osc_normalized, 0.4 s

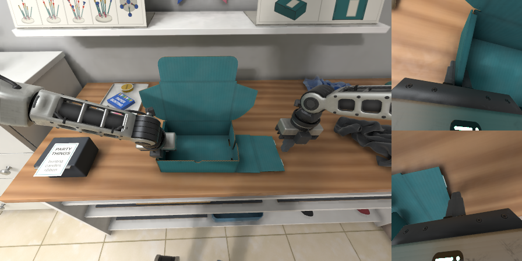R 479 -283 30, 0 0 -100, 5 -100 0, 0. L 451 141 23, 41 1 -91, 6 -100 2, 9. Base. Head 4 48. Camera 118 5 496, 67 5 -74, 7 -100 0

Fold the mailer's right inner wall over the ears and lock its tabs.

[-0.003, 0.097, -0.007, 0.000, 0.000, 0.000, 1.00, 0.000, 0.002, 0.000, -0.047, -0.003, 0.000, 0.89, 0.000, 0.000, 0.000, 0.000, 0.000]
